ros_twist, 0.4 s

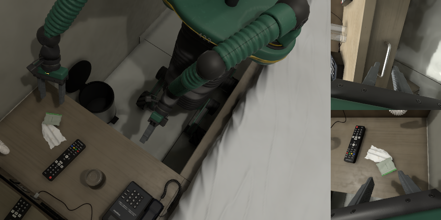R 666 -369 244, 43 15 -89, 32 -95 0, 65. L 542 -1 76, 80 2 -60, -60 -1 -80, 34. Base. Camera 832 142 1192, -38 -12 -92, -56 82 13

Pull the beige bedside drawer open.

right_twist: {linear: {x: 0.000, y: 0.000, z: 0.000}, angular: {x: 0.00, y: 0.00, z: 0.00}}
right_gripper: {position: 0.065}
left_twist: {linear: {x: 0.096, y: 0.002, z: -0.070}, angular: {x: -0.01, y: 0.00, z: -0.02}}
left_gripper: {position: 0.031}
cmd_vel: {linear: {x: 0.000, y: 0.000}, angular: {z: 0.000}}
